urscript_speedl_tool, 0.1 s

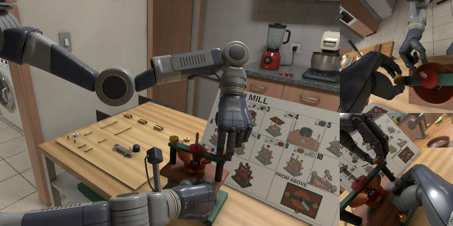R 85 404 492, 15 41 90, 99 -1 -16, 0, tips 19 34 124, 17 55 124, 6 44 73, -10 40 64, -21 40 58. L 139 325 516, 0 100 0, 9 0 100, 19, tips 16 -29 124, 24 -64 125, 6 -63 125, -10 -43 56, -22 -42 51. Base. Camera 1392, 1 40 92, 100 -3 0

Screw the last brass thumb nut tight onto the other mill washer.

speedl(in_tool([0.000, 0.000, 0.000, 0.00, 0.00, 0.00]), a=5) # right
rq_move(246) # right
set_thumb([0.000, 0.000, 0.000]) # right
set_index([0.000, 0.000, 0.000]) # right
set_middle([0.000, 0.000, 0.000]) # right
set_ring([0.000, 0.000, 0.000]) # right
set_little([0.000, 0.000, 0.000]) # right
speedl(in_tool([0.000, 0.000, 0.000, 0.00, -0.01, -1.56]), a=5) # left
rq_move(193) # left
set_thumb([0.000, 0.000, 0.000]) # left
set_index([0.000, 0.000, 0.000]) # left
set_middle([0.000, 0.000, 0.000]) # left
set_ring([0.000, 0.000, 0.000]) # left
set_little([0.000, 0.000, 0.000]) # left
set_base([0.000, 0.000, 0.00])
